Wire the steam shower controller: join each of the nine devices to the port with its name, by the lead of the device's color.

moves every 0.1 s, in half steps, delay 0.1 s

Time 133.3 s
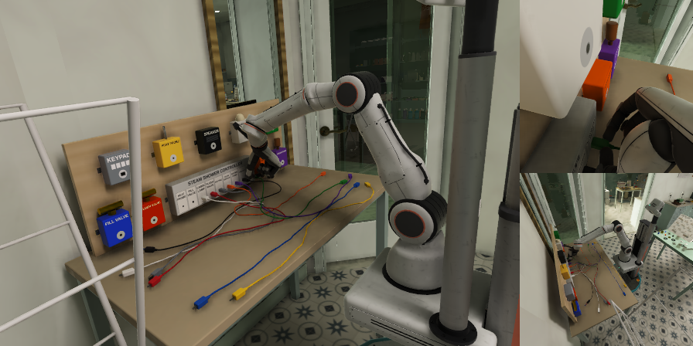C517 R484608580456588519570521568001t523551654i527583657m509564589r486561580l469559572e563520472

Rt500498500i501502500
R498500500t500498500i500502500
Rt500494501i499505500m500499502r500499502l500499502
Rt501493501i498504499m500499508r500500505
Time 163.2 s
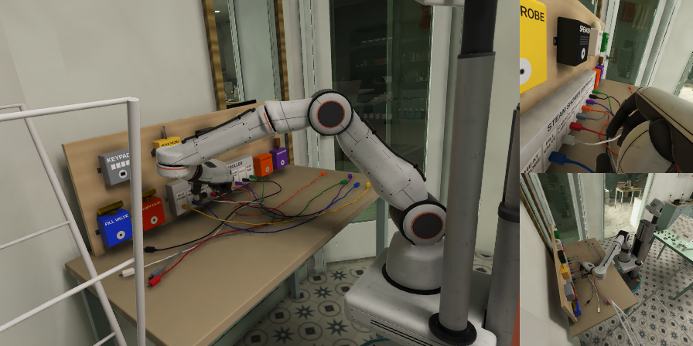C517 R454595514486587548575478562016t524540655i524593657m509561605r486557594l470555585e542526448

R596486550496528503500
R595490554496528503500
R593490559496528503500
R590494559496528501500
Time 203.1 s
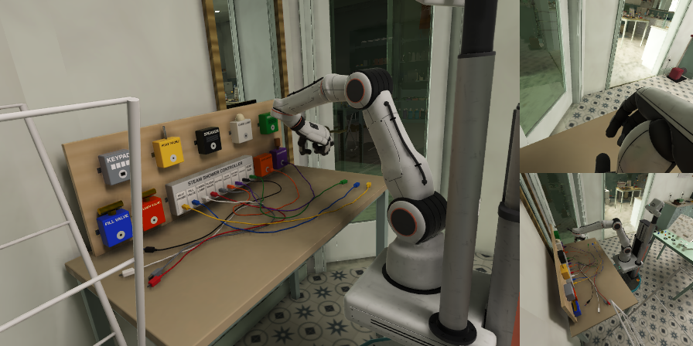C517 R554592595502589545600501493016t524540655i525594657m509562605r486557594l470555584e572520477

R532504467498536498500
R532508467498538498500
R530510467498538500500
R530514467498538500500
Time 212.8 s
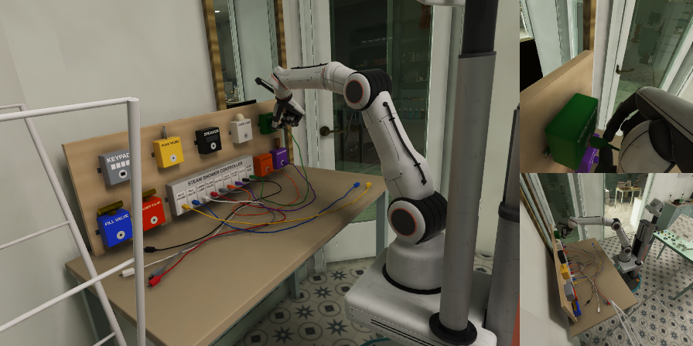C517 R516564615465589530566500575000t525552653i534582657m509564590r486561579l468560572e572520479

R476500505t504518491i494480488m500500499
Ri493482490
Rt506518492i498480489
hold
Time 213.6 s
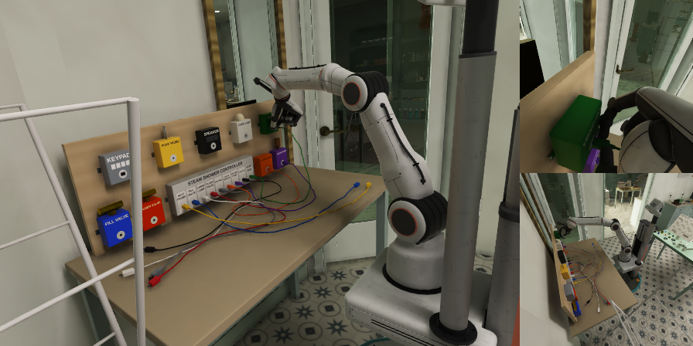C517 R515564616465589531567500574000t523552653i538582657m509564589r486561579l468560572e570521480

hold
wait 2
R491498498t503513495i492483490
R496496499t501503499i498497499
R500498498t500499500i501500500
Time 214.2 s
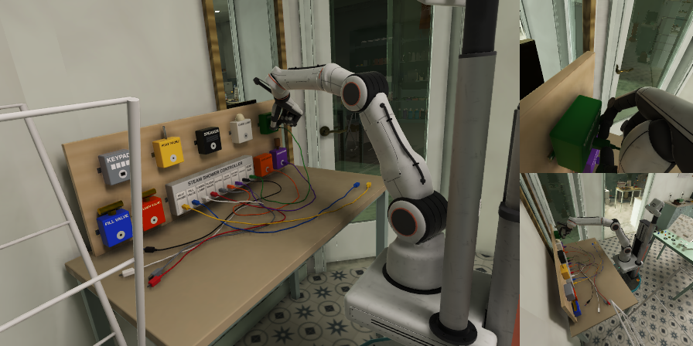C517 R514564616465588531567500574000t521552654i534582657m509564589r486561579l468560572e570521480

Rt501498500i503501500
Rt501498500i502502500
Rt501498500i502502500
Rt501494501i497507500m500499506r500497504l501497503
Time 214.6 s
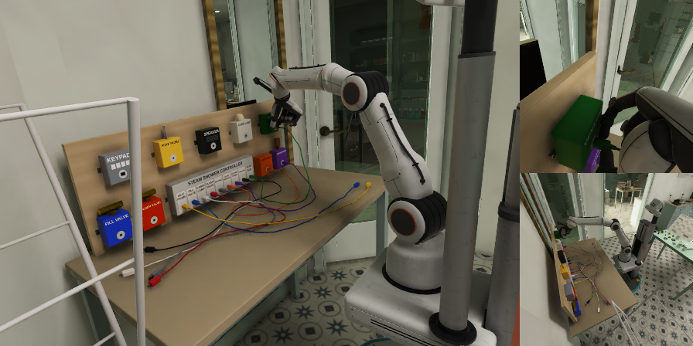C517 R514564616465589530566500575003t522549654i537583657m509564589r486561579l468560572e571521480

Rt502494501i491508500m500499508r500496505l500498504
Rt501497500i489505499m500501510r500498508l501497508
Rt501500500i493500499m500500509r500499506l501500505
Rm500499507l501500502
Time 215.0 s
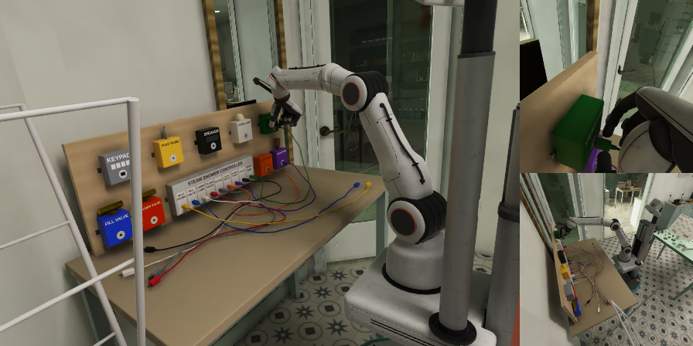C517 R514564616465589530565500576012t524544654i527591657m509563599r486558587l469556579e571521480

Ri499499500m500499505r500500503l501500502
Ri499499500r500500503l500500502
R504500497r500500503l500500502
R509504494498500498500r500500503l500500502
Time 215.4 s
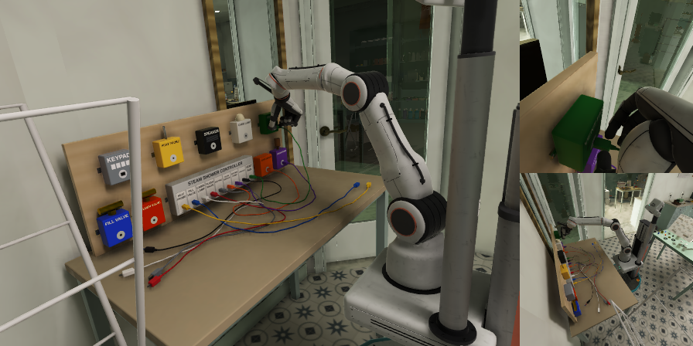C517 R514564616465589530565500576010t524544655i525589657m509562605r486557591l469557582e571521480

R512506489495500497500
R514508487495500497500l501499502
R514508487497500496500
R509506492
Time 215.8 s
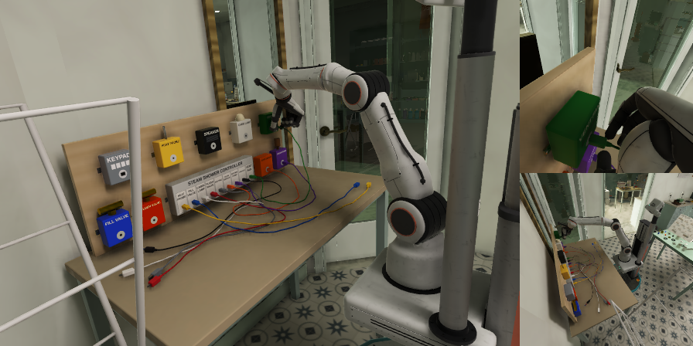C517 R517566614467590528565501576010t524545655i525589656m509562605r486557594l470556584e572520478

hold
R502498498
hold
hold
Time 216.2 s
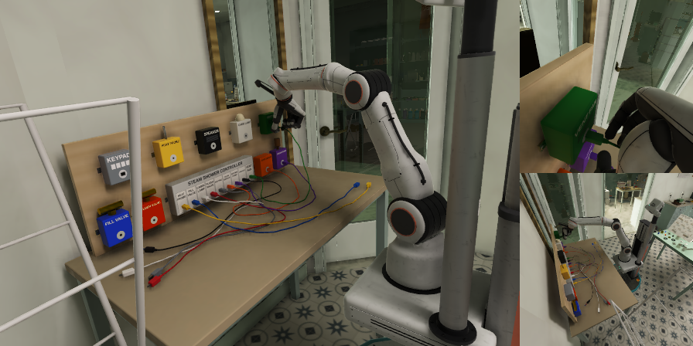C517 R517567613467591527565500576010t524545655i525589656m509562605r486557594l470556584e572520478

hold
Rt500505500i500495500
hold
Ri500495500
Rt500502500i500495500
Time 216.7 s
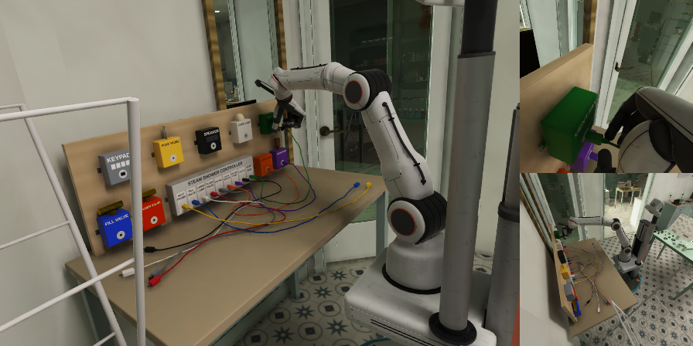C517 R517567613467591527565500576003t524549655i525585657m509562605r486557594l470556584e572520478

Rt500502500i501495500
Rt500503500i501495500
Rt500504500i501495500
Rt500504500i500495500
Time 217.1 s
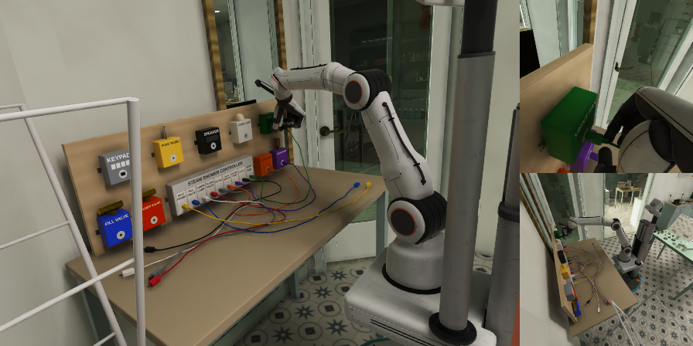C517 R517567613468591527565500576000t524552655i526579657m509562605r486557594l470556584e572520478

Rt500504500i500495500
Rt500504500i500495499
Rt500500499i500498499
Rt501508496i502490495m500500498r500500498l500500499
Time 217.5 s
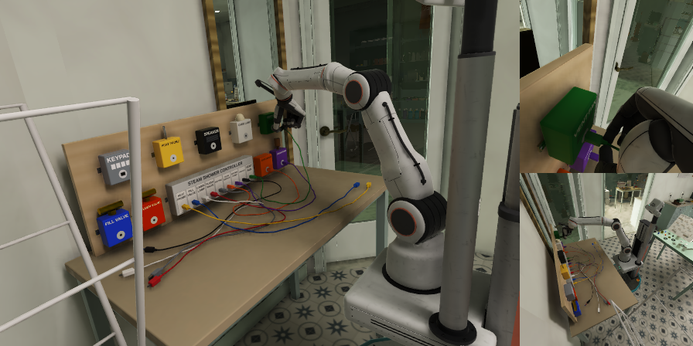C517 R517567613467591527565501576000t524555655i526577658m509562605r486557594l470556584e572520478

Rt503516492i504483490m500499495r500500496l501500496
Rt503521488i504479486r500500496
Rt503520489m500500495r500500496l501501496
Ri504481488m500500495r500500496l501501496
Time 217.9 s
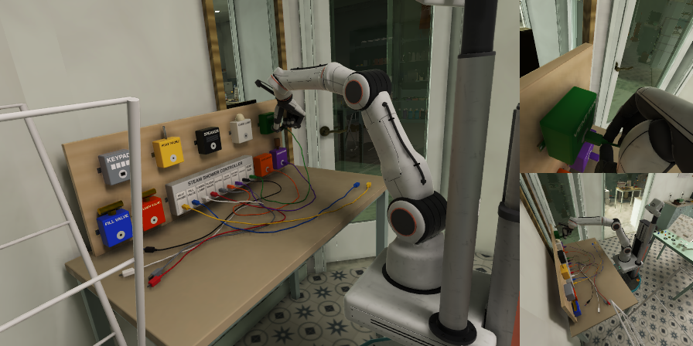C517 R517567613468591527565501576000t525557653i527574656m509561600r486557590l470556581e572520478

Rm500500496r500501496
R500496498500500500500m500500496r500501496l500501497
R498496498500502500500m500500496r500501496l500501497
R492496502m500500496r499501496l500501497
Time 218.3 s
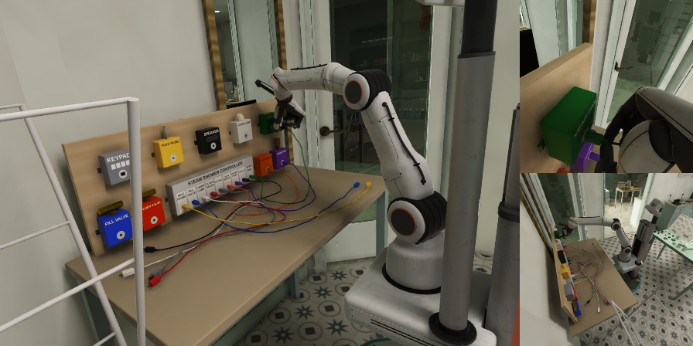C517 R517567613468591527566501575000t525557653i527574656m510561594r486558584l470557576e572520479

R489496504m500501496r499501497l500501497
R487496507t503517492r499501497
R487494507m500502498r500502498l500501499
R487494507l500501499
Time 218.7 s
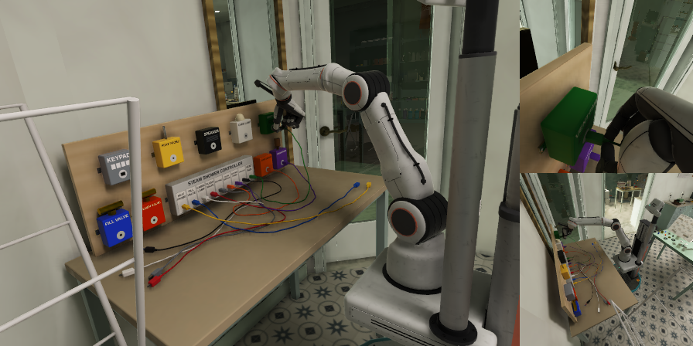C517 R517567613468590528567501574000t524559652i527574656m510563590r486559580l469559573e571521479

Rr500502499
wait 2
R493496504t503514493i503484490m500500501r500500501l501499501
R498498500t502503498i501496495m500500503r500497504l501499502
R498498500t501490502i499510499m499499509r500498507l501497507
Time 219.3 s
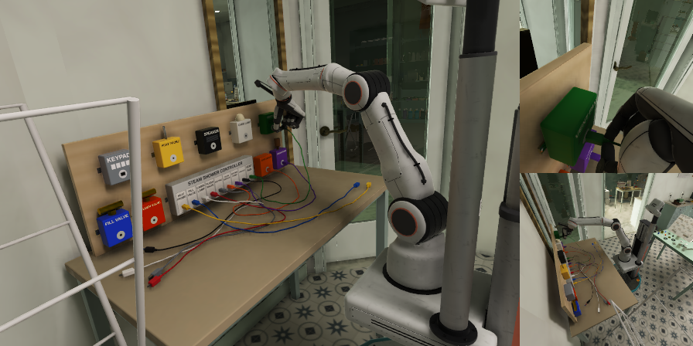C517 R517567613467590528567501574000t524559652i527574656m510564590r486560580l469559573e572520479

Rt500486503i497514501m499496512r500498512l501497510
R498496500t501485504i498515502m500499505r500499509l501498508
Rt500493501i498512502m500500503r500499506l500499505
Ri500503500m500500503l500500502
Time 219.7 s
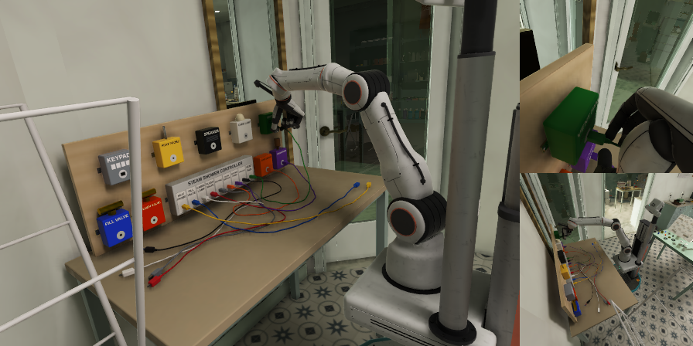C517 R516567614468590528566501575010t525544655i525590656m509561600r486557592l470555583e571521479

Rt500501499i500498500m500500506
Rt500501500m500500503
Rm500501502
hold
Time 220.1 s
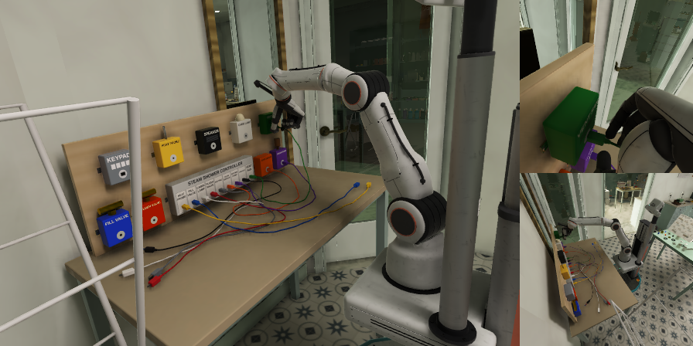C517 R517567614468591528566501575010t524544655i525590657m509561605r486557594l470555584e571521479

R504496497i500499500
hold
R502498498
hold
hold
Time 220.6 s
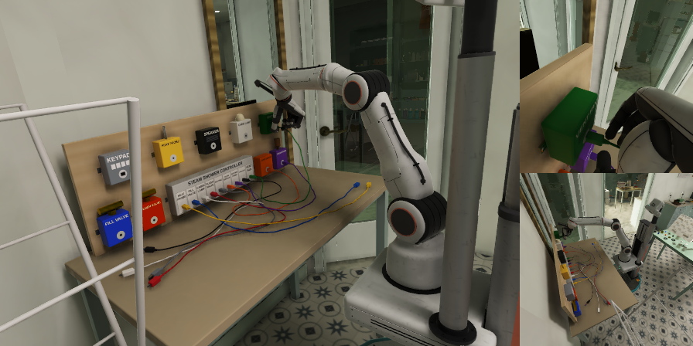C517 R517567613468591528566501575010t525544655i525590657m509562605r486557594l470555584e571521479

Rt500504500i501495500
hold
Rt500504500i501495500
Rt500503500i500495500
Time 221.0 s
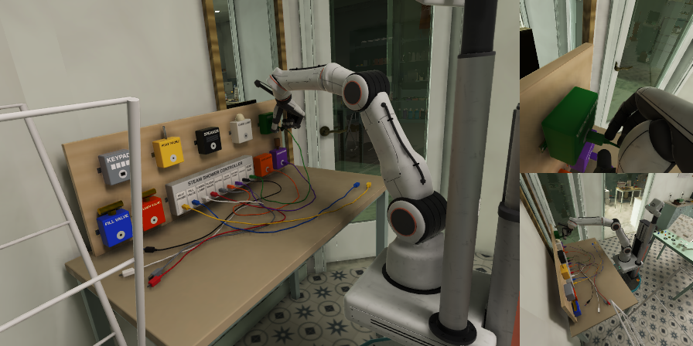C517 R517567613468591528566501575004t525548655i526585657m509562605r486557594l470555584e571521479

Ri500495500
Rt500503500i501495500
Rt500504500i500499500
Rt500504500i500500499
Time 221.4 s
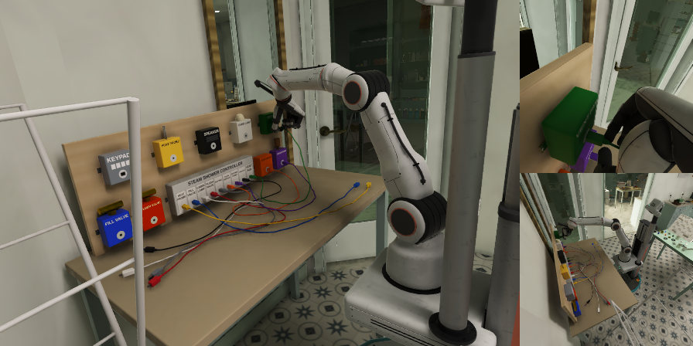C517 R517567613468591528566501575000t525551655i526580657m509562605r486557594l470555584e571521479

Rt500504500
Rt500502498i500495498
Rt501506496i502490496m500500496r500500496l501501497
Rt501507495i502489495m500499495l501501496
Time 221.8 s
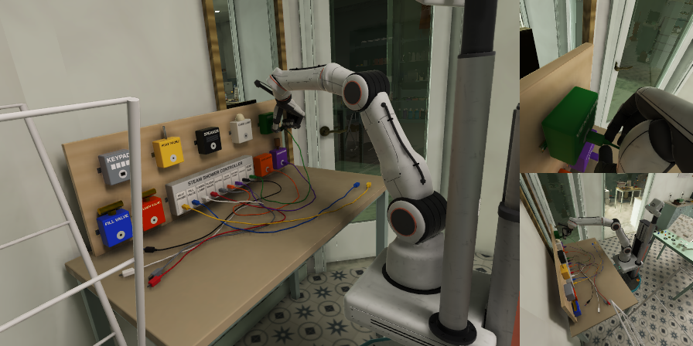C517 R517567613468591528566501575000t524554654i526580657m509562605r486557594l470556584e571521479

Rt501508497m500500495r500500496
Rt502509496i502490495m500500495r500500496l501501496
Rt501511495i502488494m500500496r500500496
Rt502513494i503487493m500500496r500501496l500501497
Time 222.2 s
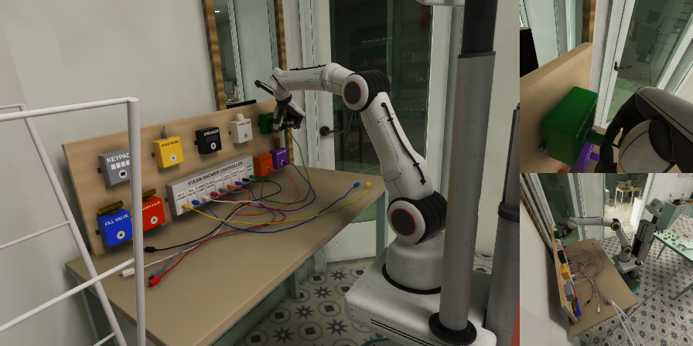C517 R517567613468591528566501575000t525557653i527576655m509562598r486557588l470557579e571521479

R498496498t502515493i503486492m500500496r500501496l500500497
R492494500t502516492i502484490m500500496r499501496l500501497
R486492501t502517491i501483490m500500496r499501496l500501497
R486494501m500501497l500501497
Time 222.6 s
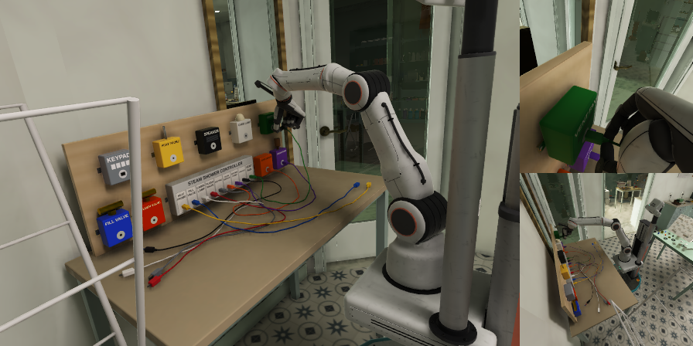C517 R517568613468591528567501575000t524560652i527574655m509562593r486558583l470558575e571521479

R484494501m500502498r500502498l500501498
Rm500502498
Rr500502499
hold
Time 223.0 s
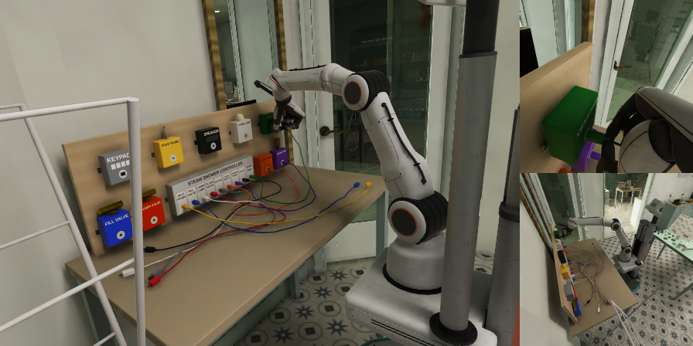C517 R517568613467590528567501574000t524560652i527574655m509564589r486560580l469559572e571521479

hold
R494496501t503512494i503486492m500500501r499501500l500500501
R500498498t502501498i501497497m500500503r500497503l501499502
Rt501489502i499510501m499499508r500497509l501498506
Rt500485503i498515502m499498509r500498512l501498506
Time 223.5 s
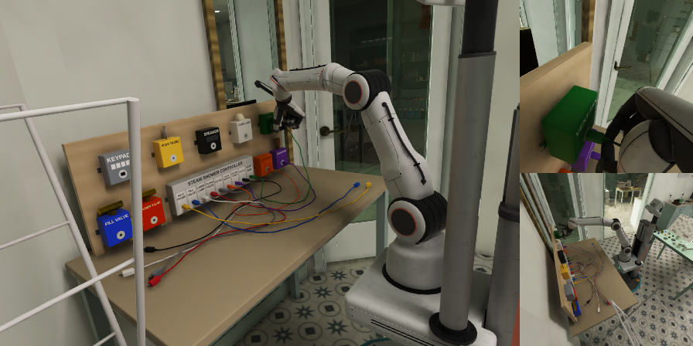C517 R517568613467590528566501575000t524557652i527576654m509563593r486558584l469558575e571520478

Rt500484503i498515502m500499506
Rt500493501i498512502m500500503l500499502
Ri499504501m500500503r500500502l500500502
Rt500501500i500499500m500500506l500500502
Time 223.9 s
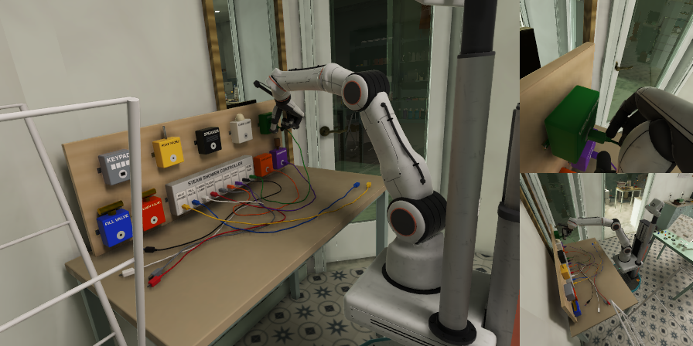C517 R516568613468591528566501575013t524543655i524593657m509562600r486557593l469557580e571521479

R505496495t500498500i500499500m500500503l500500502
R515490485t500496500i500501499m500500503l500500502
R524482469m500500502l501500502
R525480440500498500500i500501500
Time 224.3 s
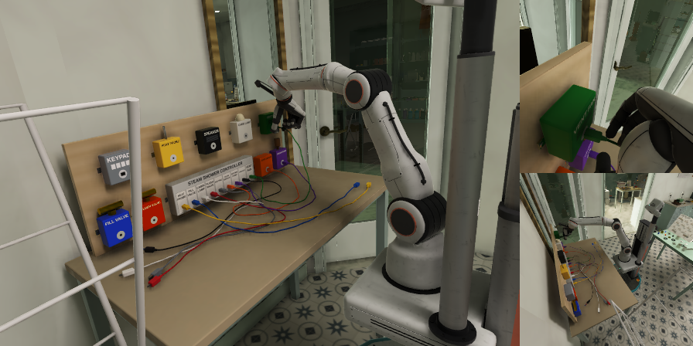C517 R519566610468590528566501575015t524540654i524593656m509562605r486557594l469557583e573519475

R517486415500494500500l501499501
R503492402500490500500
R488498398500486500500l500499501
R475504399498482498500
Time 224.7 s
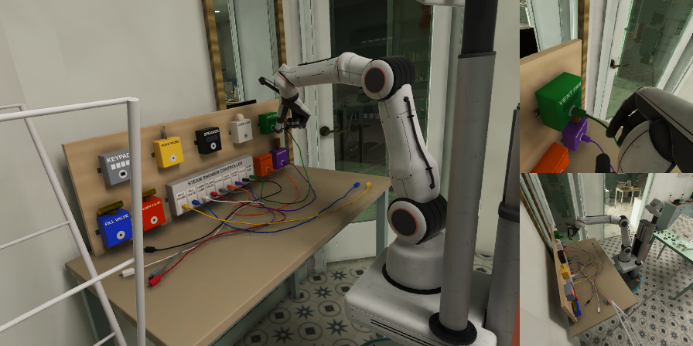C517 R519564590465590527561500579017t524540655i524593657m509562605r486557594l470556584e582512458

R468508400498480498500
R460510404498480500500
R456512403498480500500
R453512408498480500500
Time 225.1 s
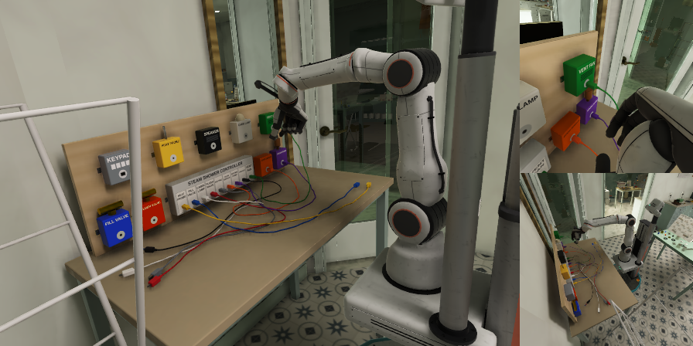C517 R511567569462590522549499587017t524540655i524593657m509562605r486557594l469555585e590510446

R451512408498480500500
R449512410496480499500
R447514411496480501500
R446516413498478500500
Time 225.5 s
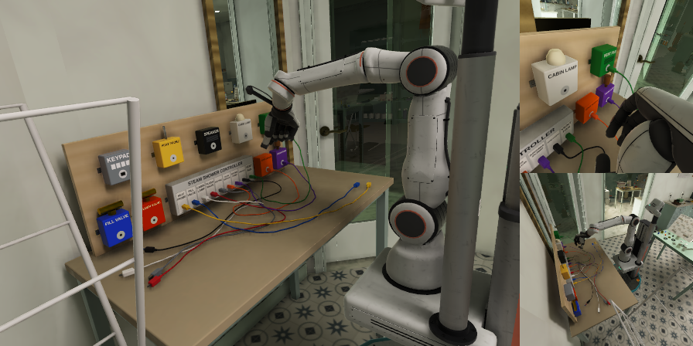C517 R499570550460590516536499593017t524540655i524593657m509562605r486557594l469555585e596510440

R444516413498478500500
R442516414498480500500
R440516416496480501500
R440518416496478501500
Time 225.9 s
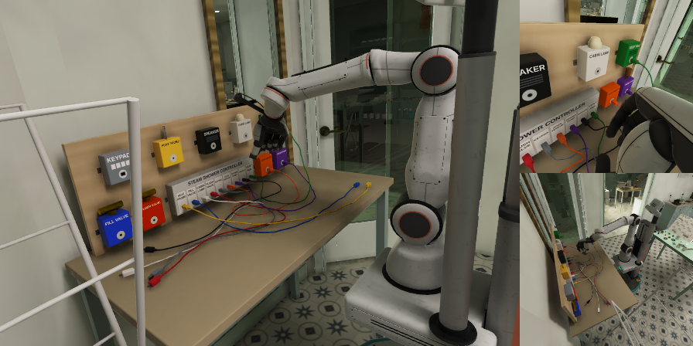C517 R487574531459591510522499598017t524540655i524593657m509562605r486557594l469555585e599510439

R438516417498478500500
R438518417498480500500
R439520419498480502500
R437520419498480502500
